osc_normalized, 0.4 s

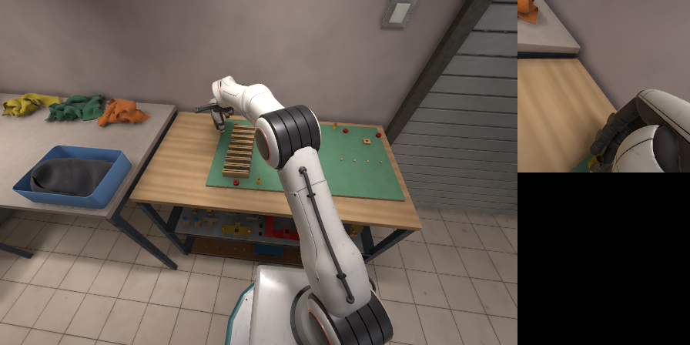R 768 413 834, 2 1 -100, 90 44 2, 8, tips 21 52 176, 34 82 178, 9 80 178, -14 60 80, -31 60 72. Base. Head 5 52. Camera 18 165 1466, 62 6 -78, 9 -100 0

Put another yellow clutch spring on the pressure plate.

[0.013, -0.122, 0.450, 0.002, -0.004, -0.058, 1.00, 0.000, 0.007, -0.003, 0.000, -0.007, -0.004, 0.001, -0.008, -0.004, 0.000, 0.000, 0.000, 0.000, 0.000, 0.000, 0.000, 0.000, 0.000, 0.000, 0.000]
